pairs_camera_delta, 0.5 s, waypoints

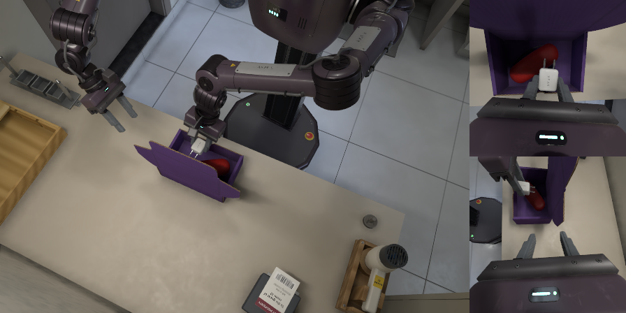R -305 -100 944, 43 68 59, -40 73 -55, 50. L -106 -38 1029, -21 58 79, -86 -49 12, 36. Base. Camera 1048, 3 -40 -92

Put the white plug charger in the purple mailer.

R: position x=+0 y=+0 z=+0 | L: position x=-41 y=-17 z=+9 rotation rx=-0.4 ry=+2.4 rz=+7.0 grip=-35 | base forward=+0 left=+0 turn_left=+0.0
